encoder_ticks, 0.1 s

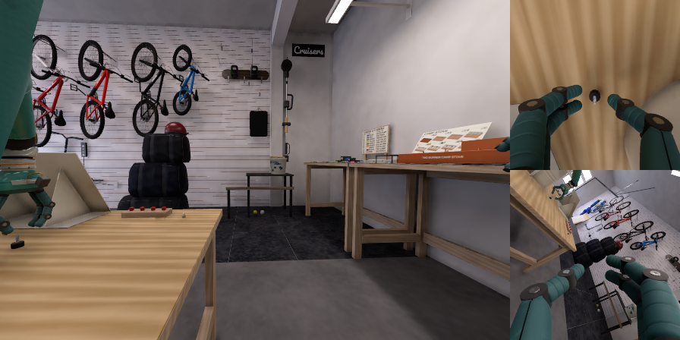R joints 100 61 -68 50 2 81 105, 661 -158 863, -2 100 4, 43 -2 90, 28, tips 0 -23 146, 12 23 147, -12 21 147. L joints 23 114 -84 48 8 63 122, 177 822 683, 1 -1 -100, -89 -46 0, 34, tips 0 26 145, 12 -25 146, -12 -25 146. Torso joints 260. Base. Head 34 3. Camera 159 52 852, 82 56 -5, 56 -83 0
3183,2747,1280,2611,2065,2973,3241,28,0,-23,146,12,23,147,-12,21,147,2312,3341,1093,2599,2144,2765,3438,34,0,26,145,12,-25,146,-12,-25,146,260,0,0,2048,2439,2080

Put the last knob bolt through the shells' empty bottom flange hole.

3183,2747,1280,2611,2065,2974,3241,28,0,-24,146,12,23,147,-12,22,147,2311,3336,1093,2587,2144,2768,3437,34,0,26,145,12,-25,146,-12,-25,146,260,0,0,2048,2439,2081
